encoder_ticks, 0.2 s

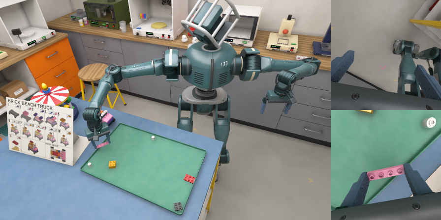R joints 85 80 -91 76 -90 83 -36, 417 -573 61, 0 -1 -100, 53 -85 1, 63. L joints 133 96 -119 144 -82 102 -130, 249 328 147, 0 1 -100, 0 -100 -1, 110. Torso joints 386. Base. Camera 1113 -154 906, -75 -8 -66, -6 100 -5
3011,2962,1009,2918,1027,2998,1641,63,3560,3143,695,3689,1119,3204,568,110,386,0,0,2048

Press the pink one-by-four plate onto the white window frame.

3018,3074,1029,3055,1023,3027,1561,51,3560,3143,695,3689,1119,3204,568,110,386,0,0,2048
